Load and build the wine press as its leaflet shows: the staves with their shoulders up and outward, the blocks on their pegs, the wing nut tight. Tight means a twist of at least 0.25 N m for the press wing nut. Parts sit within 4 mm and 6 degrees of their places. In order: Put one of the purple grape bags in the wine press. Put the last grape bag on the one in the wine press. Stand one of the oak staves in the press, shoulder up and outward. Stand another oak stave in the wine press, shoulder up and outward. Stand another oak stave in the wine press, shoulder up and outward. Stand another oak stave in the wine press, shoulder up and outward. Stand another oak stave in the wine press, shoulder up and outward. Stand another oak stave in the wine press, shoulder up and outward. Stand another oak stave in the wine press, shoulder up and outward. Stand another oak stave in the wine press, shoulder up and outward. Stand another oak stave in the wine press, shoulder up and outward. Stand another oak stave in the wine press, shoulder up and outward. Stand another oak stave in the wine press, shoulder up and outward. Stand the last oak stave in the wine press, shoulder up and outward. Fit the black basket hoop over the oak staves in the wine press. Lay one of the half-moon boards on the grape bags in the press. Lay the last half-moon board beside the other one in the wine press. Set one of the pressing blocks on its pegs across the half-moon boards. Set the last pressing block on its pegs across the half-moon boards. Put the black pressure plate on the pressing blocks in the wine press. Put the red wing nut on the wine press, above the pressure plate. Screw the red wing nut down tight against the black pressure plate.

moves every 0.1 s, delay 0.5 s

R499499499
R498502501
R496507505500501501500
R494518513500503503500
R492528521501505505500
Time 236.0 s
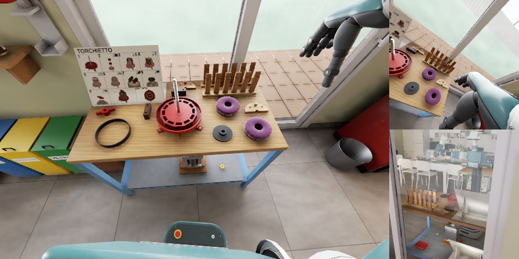C554 R565546329500600499507501600096t515488623i521606624m504606625r487607622l472604602e617540257

R490537528501506506500
R488543533501507506500
R487547536502507507500
R486548536503507508500
R487548536503508508500
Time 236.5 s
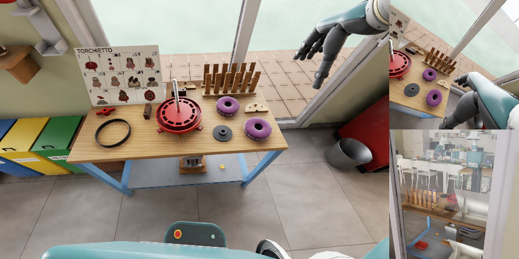C554 R564551333497600499510501600096t515488623i521606624m504606625r487607622l472604602e617542258

R486548536503508507500
R486548536503508507500e490517519
R487548536503507507500
R487547536503508507500
R487548536503508507500
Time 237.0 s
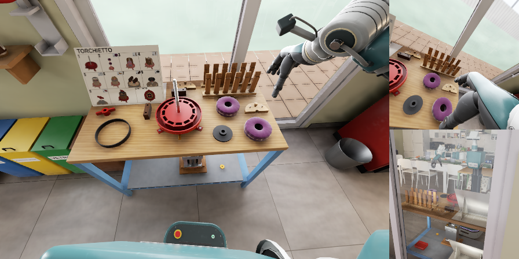C554 R558575351484599503522501598096t515488623i521606624m504606625r487607622l472604602e615549265

R487548537504508507500
R487548536504508507500
R487548536505508507500
R487548536505508507500
R488546533504507506500
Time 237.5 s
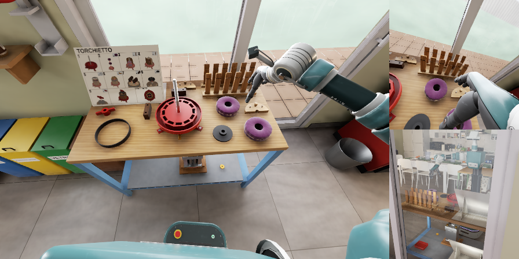C554 R551600370473596509535501594096t515488623i521606624m504606625r487607622l472604602e609558275

R489542528504506505500
R493533519503505504500
R496523508
R499511502
hold
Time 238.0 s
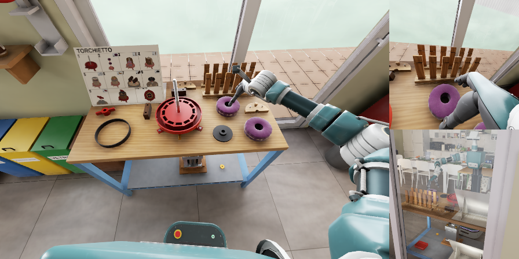C554 R545625389463591519547501588096t515488623i521606624m504606625r487607622l472604602e598572286

R499500500
hold
hold
hold
hold
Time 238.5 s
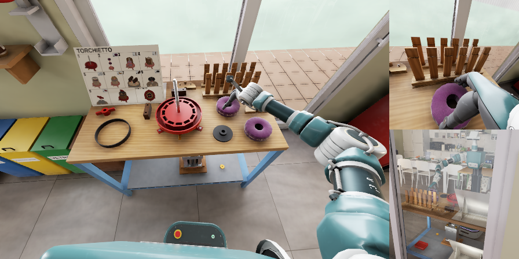C554 R542638396460588524552501586096t515488623i521606624m504606625r487607622l472604602e589581291

R499498498
hold
hold
R499499499
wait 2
Rt500496499i500505498m500502499r500501500
Rt500488495i500514493m500509495r500506497l500502498
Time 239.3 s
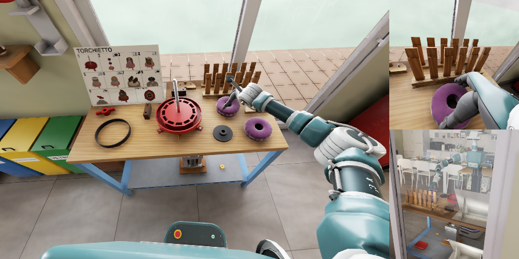C554 R542638396460588524552500586096t515488623i521606624m504606625r487607622l472604602e589581291

Rt499482489i500517489m500513491r500514492l499509494
Rt499481486i500515488m500520485r500516489l499513490
Rt504487488i500512489r500516487l497519483
Rt501494493i500508492m500510492l498513487
Rr500507494
Rt498499499l500503496
R499500499t499503503i500496503m500497503r500497503l502496504
R498504499t500504505i500495505m500495505r500495504l502495505
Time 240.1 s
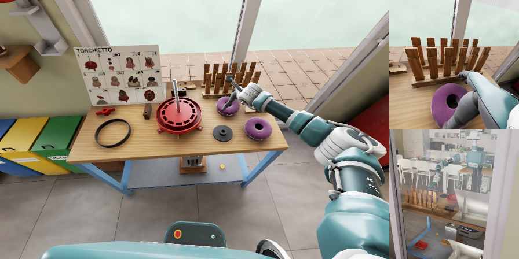C554 R542638396460588524552500586096t514468611i521623613m504624613r487622612l471614595e589581291

R497511500i500496504r500495504l501495506
R497519500t500503503i500496504m500495504r500495504l500495505
R498524499500500501500t500503502i500494504m500495504r500495504l500495505
R500521499t500504502i500494504m500495504r500495504
R499514499500500500500t500504502i500494504m500495504r500495504l500495504
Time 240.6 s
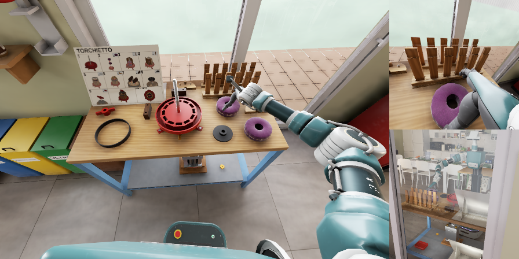C554 R542638396460588524552500586096t515465608i521627609m504629610r487629607l471620589e589581291

Rt500503502i500501500m500499500r500495503l500496503
R498504498i499500500r500495503l500496503
Rt500501501r500499500l500494504
Rt500502501l500497502
Rt500504503
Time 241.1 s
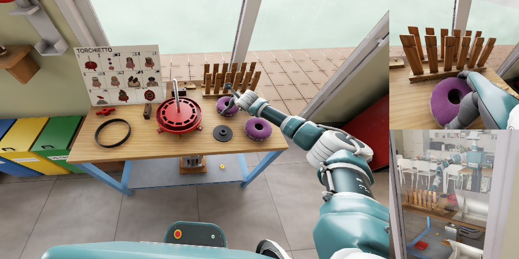C554 R542648397459588524552501586096t515471613i522620615m504622616r487621613l472612597e587585291

Rt500505503r500501500
hold
Rt500504502
Rt500506502i499493503m500497501r500498501l500505496
Rt500520506i499486506m500493502r500496502
Rt501533507i498480508m500489503r500494502l500503498
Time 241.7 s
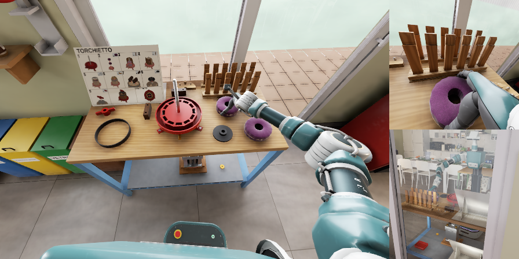C554 R542649397460588524551500586096t515476616i522622614m504622615r488619614l472607600e586585291

Rt501535507i498478508m500488504r500494502l500501499
Rm500488503l500499501
Rl500500499
Rm501488503
Rt500533506r501494502
hold
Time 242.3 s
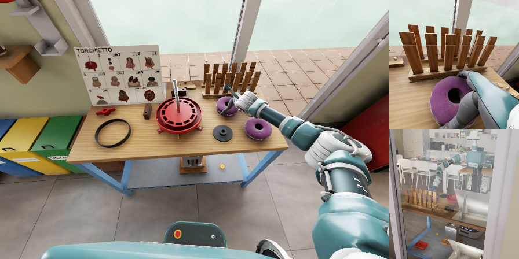C554 R542648397459588524552500586096t516482619i523621615m504621615r487619614l472612596e586586292

hold
R499501498
R499500498
R499498498
R499495498
R499490498t499531506r502494502
R498482499
R497470499
R495461498500498500500
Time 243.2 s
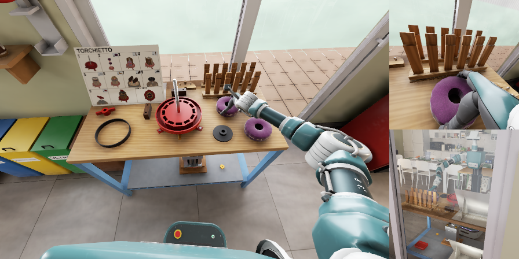C554 R542648397459588524551500586096t516483619i523621615m504621615r487619614l472611597e586586291

R489450496500495500500
R482445493500491500500
R477442492501490500500
R476444492501489500500m502488503l499501499
R476444492500489501500
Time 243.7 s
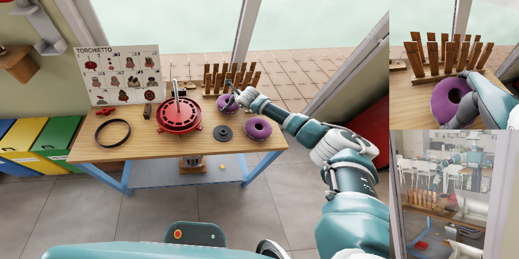C554 R541641396459588524552501586096t515483619i522620615m503621616r487619614l472611597e588583291

R476444492500489501500
R477443492500489500500
R475444492500489500500
R472446491500489501500
R468450489500489501500
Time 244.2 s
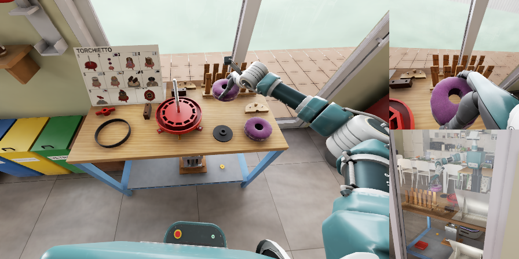C554 R531614393456588517537500593096t515483619i522620615m503621616r487619614l472611598e592572292

R461459487501488500500
R452469484501488500500
R446482483500488500500t500530506i497480507m503487504r502494503l498502499
R444491482500489501500
R444497482500489501500
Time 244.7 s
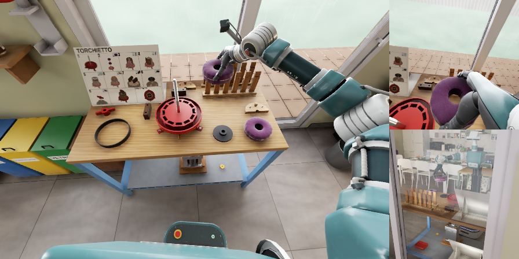C554 R519586389452587508519501598096t515483619i522620615m503621616r487618614l472611598e591560296

R447499482500490501500m502488503r502492503l501501499
R455503484500492500500
R467506488501494500500
R482509493
R494510497500499500500
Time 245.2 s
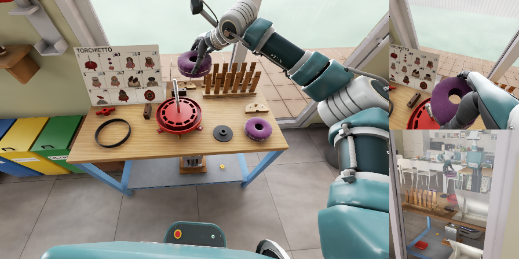C554 R493575381450587498498501600096t515483619i522620615m504621616r487619614l471612597e581555303

hold
R500501499
hold
hold
hold
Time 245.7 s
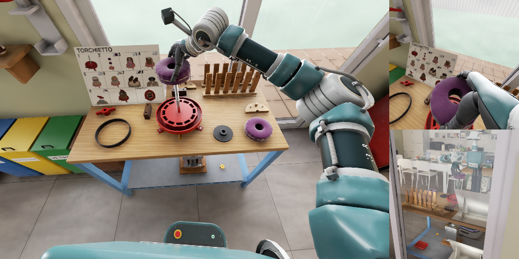C554 R476579375451587493487500599096t515483619i522620615m504621616r487618615l472611597e572556308

hold
R499499499
Rt501530506i497481507m503488503r502492503l499500500
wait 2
R499503498
R499508497
R500518497
R500526498
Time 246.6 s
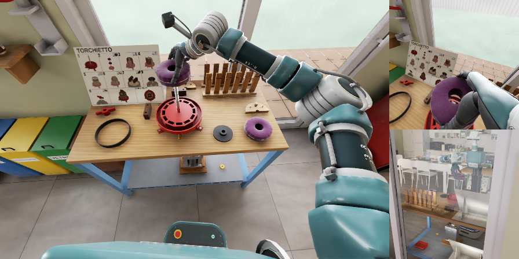C554 R476580375451587493487501599096t515482619i522620616m504621616r487618615l472611598e571557308

R500536498
R499541498
R499544499
R499544499
R499544499
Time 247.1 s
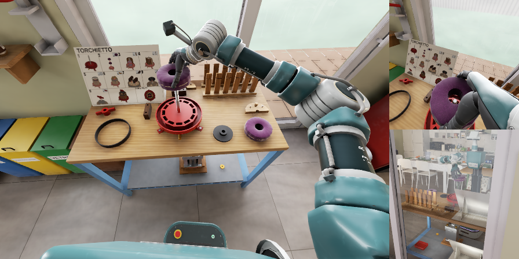C554 R476586375451587493487501599096t515482619i522619616m504621616r487618615l471611598e572559308

R499542499
R500538499t500530506i497482506r502492503
R499532498
R499522499
R499513499
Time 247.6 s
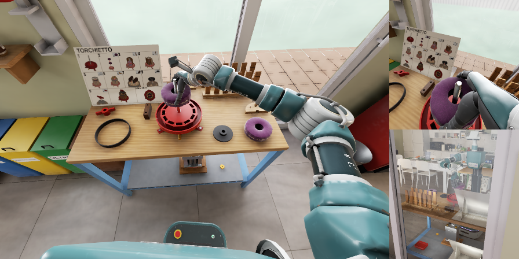C554 R476608374451587493486501599096t515482619i522619616m504620617r487618615l471611598e572570306

R500504499
hold
hold
hold
R499500499501500500500
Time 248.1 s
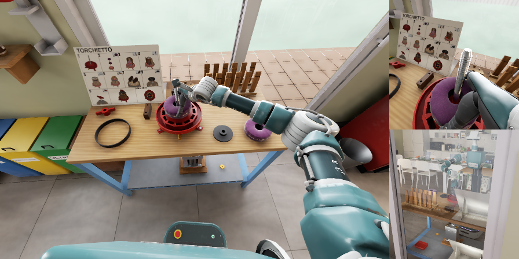C554 R476625375450587493486501599096t515482619i522619616m504620617r487618615l471611598e571579304

R500503499
R500504499
R500503499
R499503499
R499503499
hold
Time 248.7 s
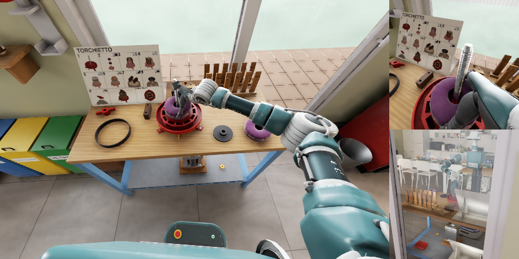C554 R476627375450586493486500599096t515482619i522619616m504620617r487618615l471611598e571580303

hold
R499501499t499522506i498488505m502492502r501494503
Rt500507503i499496502m501497501r500498501l499500500
R499501499500500500500t500499500i500501500m500501500r500501500l500501500
R499500498t500499499i500501499m500501499r500501499l500502499
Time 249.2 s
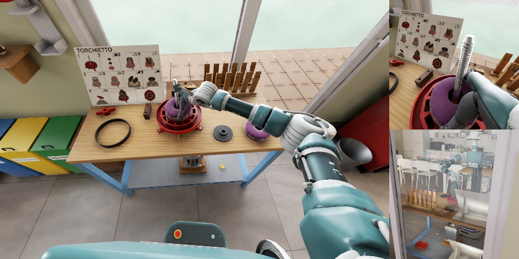C554 R476629375450586493487500599096t515482619i522619616m504620617r487618615l471611598e570582303

R499500498t500499499i500502498m500502498r500502498l500503498
Rt501499499i499502498m500502498r500502498l500503498
Rt500494497i499505495m500506495r500506495l500505495
R500498499t499487490i499508493m500507493r500510491l499510490
R501493499i499506494r500508493l498512487
R502484500t500493493r500505496
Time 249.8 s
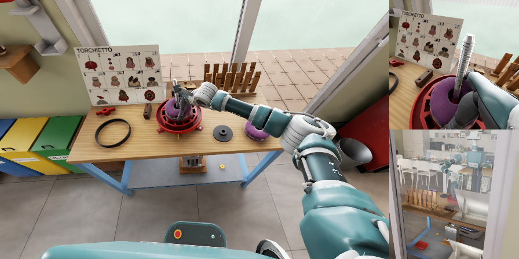C554 R476630375450586494487499599096t515479618i523622614m504622615r487620614l471612597e570582303

R504470500t500497497
R509459500
R523462497500502500500l500501499
R538473494500504500500
R551492490500506500500
R557507487499507499500
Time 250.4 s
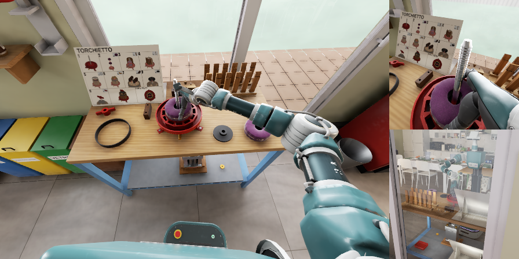C554 R477627375450586494487500599096t515466608i521629607m504630608r487630605l470624585e571580303

R559516486499508499500
R559516487500508499500
R559516487500508499500
R559515487499507499500
R559515487499508499500e529492464
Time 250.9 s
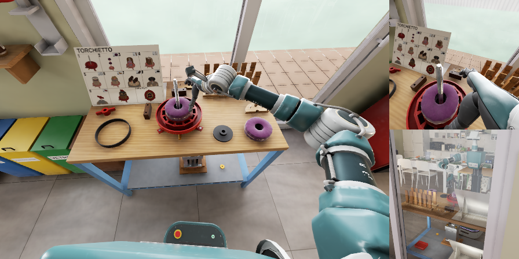C554 R492612373450586497492499600096t515464607i521630607m504630608r487630605l469625583e584573298

R560516487499508499500
R560516486500508499500
R559516486500508499500
R559515487500508499500
R558515488499508499500
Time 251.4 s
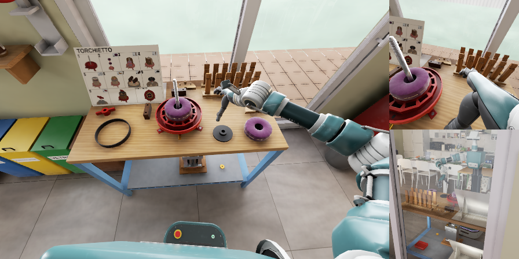C554 R523620367451587503506500600096t515464607i521630607m504630608r487630605l469625583e603573280

R553516488499507500500
R544516490500506500500
R526516493
R510515497500502499500
R501510499
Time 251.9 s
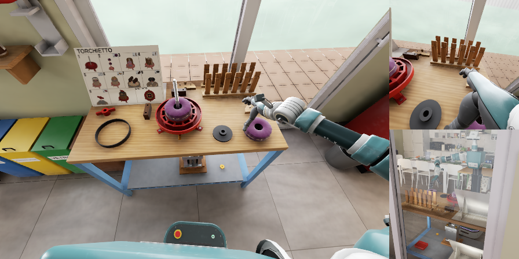C554 R554629361453588510521500598096t515464607i521630607m504630608r487630605l469625583e614569261

hold
hold
hold
hold
R499504500t500503502i500497503m500498503r500497502l501497503
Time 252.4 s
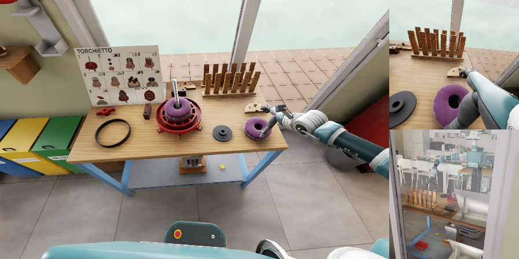C554 R573638357454588513529501596096t515464607i521630607m504630608r487630605l469625583e617568253

R499510500t500505505i500495505m500495505r500495504l501496505
R499519500r500495504
R499523500i500495504m500495504r500496504l501498503
R499521500t500502502i500495504m500495504r500496504l501496504
R499514499500500500500t500503502i500495504m500495504r500496504l501495505
R499507499i500495504m500500499r500495504
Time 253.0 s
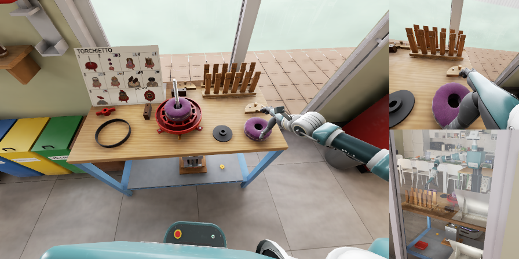C554 R574640357455588513530501595096t515465608i521628608m504629609r487629606l470623585e617569254

Rt500503502i500499500m500501499r500494504l501497503
Rt500503502i500500499r500494504l500496504
Rt500503502r500499500l500496504
Rt500503502r500499500l500495504
Rt500503502i499500500l500495504
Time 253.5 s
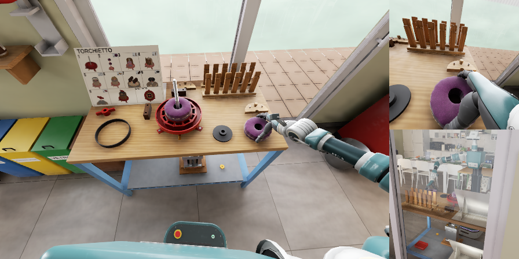C554 R574649357454588514530501596096t515471613i521622614m504623615r487622613l471617592e615573256

Rt501503502i499500500l500499500
Rt501503501l500501499
hold
Rt500502501
Rt499501501m500499500l500504497
Rt500510503i500494503m500495501r500498501
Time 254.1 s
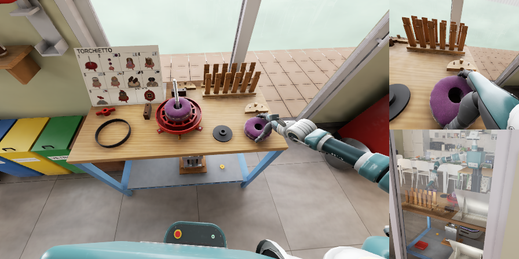C554 R574650357455588513529501596096t515476617i522623613m504624614r487620614l471611598e615573256

Rt501525507i499487506m500492503r500496502
Rt502535507i499482507m500489503r500494502
Rt501532507i499482507r501493503l500499501
Rm500489503
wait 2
R498499499r501493503
R498498499
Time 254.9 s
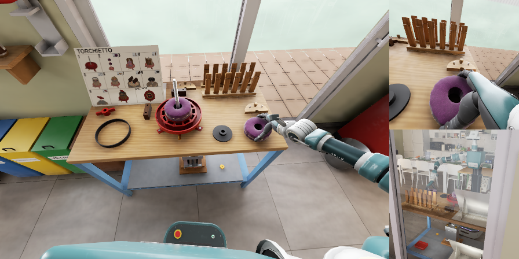C554 R574649357455588513530501596096t515483619i521622614m504623614r487619614l472615594e615573256

R498496499
R498494499
R499489499
R499482500
R497472500
R493462500500499500500
R485454501500497500500e504482500
R476449503501495500500
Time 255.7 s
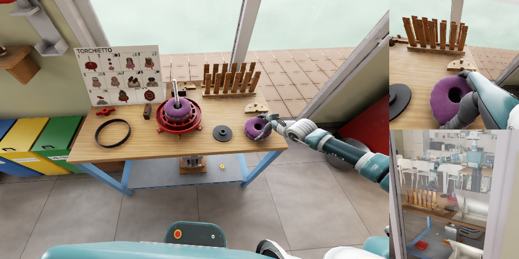C554 R573649357454588513530501596096t515483619i521621614m504623614r487619615l472614595e615573255

R469448505501494500500
R468448505500494500500
R467448505500495500500
R467448505500495500500
R467449504500494501500
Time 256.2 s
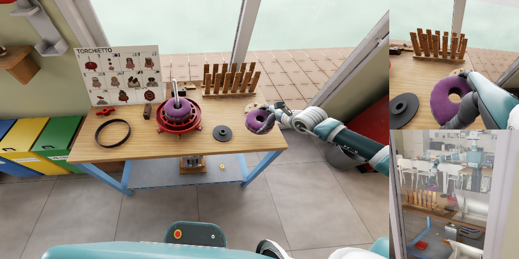C554 R570632358454588512527501596096t515483619i521621614m504623614r487619615l472614595e617567254

R467448504500494501500
R467449505500494500500
R465450505500494500500
R461455506500494500500e485486530
R455462507501494501500e481487533
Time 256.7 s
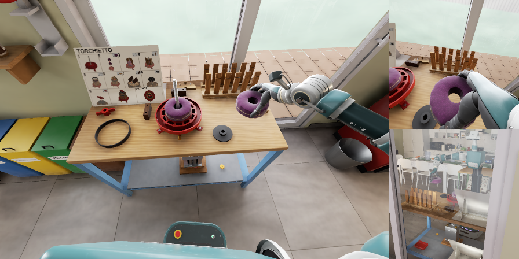C554 R554606361453588508518501598096t515483619i521621614m504623614r487619615l472614595e616562260

R449472509501494501500t502530506m500488504r502492503e478491534
R445482509500494500500
R442490509500494500500
R441496509501494500500
R441498509501494501500
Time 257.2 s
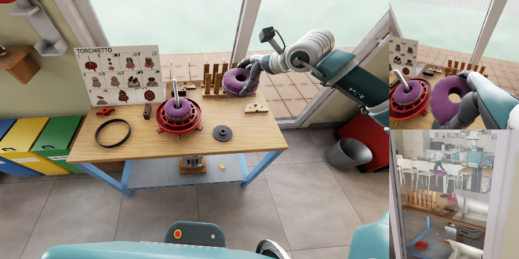C554 R535582364452588502507502600096t515483619i521621614m504623614r487619615l472614595e610557273

R441498509501495501500t500529506m501488503
R442498509501495500500
R444498509500495500500
R452502507500496500500
R463506505501497501500
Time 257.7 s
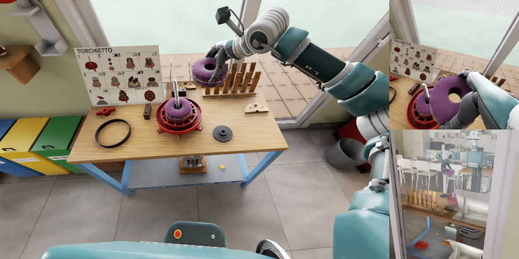C554 R507576369451587497496501600096t516484619i521621614m503623615r487619615l472614595e596554292

R480509502501498500500
R493509500
R500506499
hold
hold
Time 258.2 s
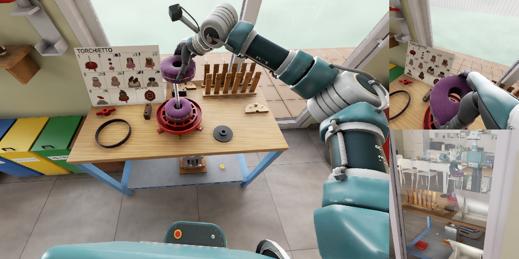C554 R480577374451587492487502599096t515484619i521621614m504623615r487619615l472614595e576553306

hold
Rt499529506r502491503
R499499499
R499502499
R499508499
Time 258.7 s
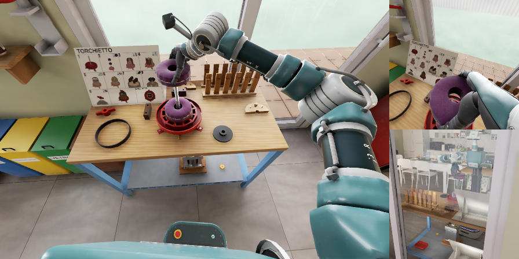C554 R477581375451587492486501599096t515484619i521621614m504623615r487619615l472614595e572555308

R499517499500500499500
R499526499
R499535499
R500540498t502529506
R500543498
R499542499
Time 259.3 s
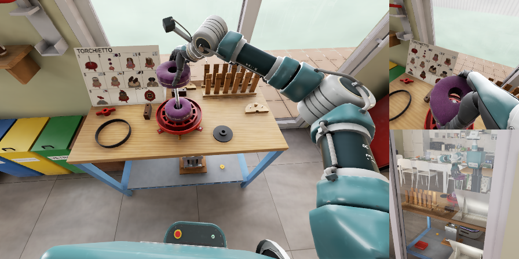C554 R476583375451587492486501599096t514483619i521621614m504622615r487618615l472614595e572556308

R499538499
R499532499
R500521499
R499513499
R499504499
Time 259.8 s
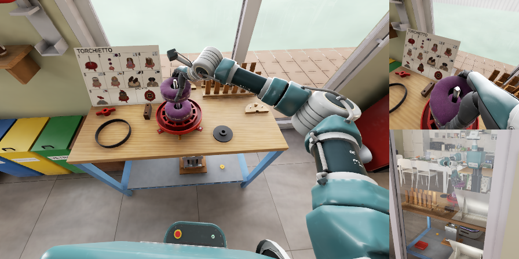C554 R476603374452587492486501599096t515483619i521621614m504622615r487618615l472614595e573566307

hold
hold
hold
hold
R500500499
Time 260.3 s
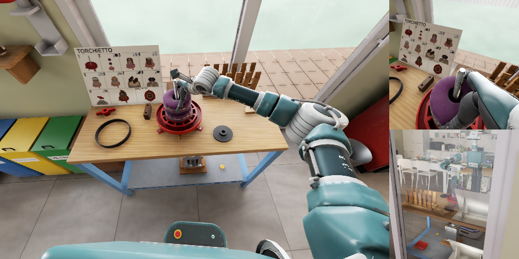C554 R476617375452587492486501599096t515483619i521621614m504622615r487618615l472614595e572573305

R500503499501500499500
R500505499
R499504498
R499503498
R499502499
R499501499
R499500499
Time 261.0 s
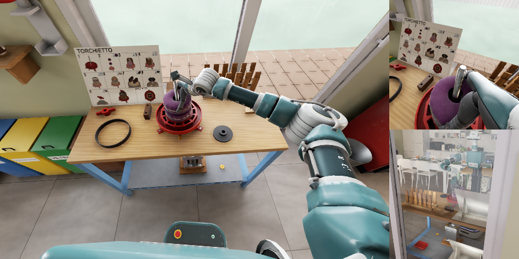C554 R477618375452588492486501599096t515483619i521621614m504622615r487618615l472614595e572574305

hold
hold
R499501499t500514505i499492504m500495502r501496502
R499502499t499500500i499500500m499500500r499500500
R499501499t500499499i500501499m500501499r500501499l500501499
Rt499499499i500501498m500502498r500502499l500502498
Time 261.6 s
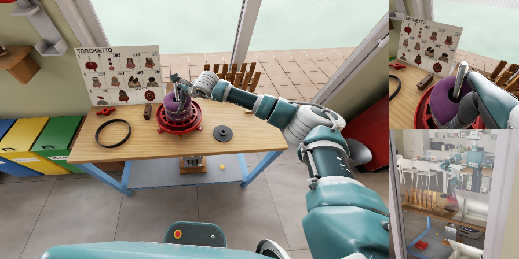C554 R477620375452588493486500599096t515483619i521621614m504622615r487618615l472614595e571575305

Rt498499499i500502498m500502498r500502498l500503497
Rt499498500i500503498m500503498r500503498
Rt499488491i500506496m500505496r500510491l497511488
R499498499t501486489i500505496m500505496r501508493l497511488
R500493499t501489490r501507494l498507492
R501485499l499504495
R504474499t500498499
R506466500t500499500l499503496
